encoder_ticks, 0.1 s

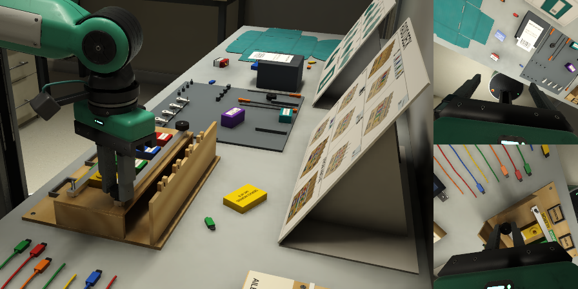R joints 57 99 -66 93 -86 80 123, 400 -705 78, 0 0 -100, -79 62 0, 24. L joints 117 30 -95 95 -66 97 -115, 563 111 318, 0 0 -100, 0 -100 0, 110. Torso joints 555. Base. Camera 526 -1298 431, 2 90 -43, 100 0 3
2692,3178,1294,3108,1073,2963,3442,24,3380,2395,969,3126,1296,3152,737,110,555,0,0,2048

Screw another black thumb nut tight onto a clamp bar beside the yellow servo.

2676,3185,1306,3114,1077,2952,3790,18,3380,2395,970,3126,1296,3152,737,110,555,0,0,2048
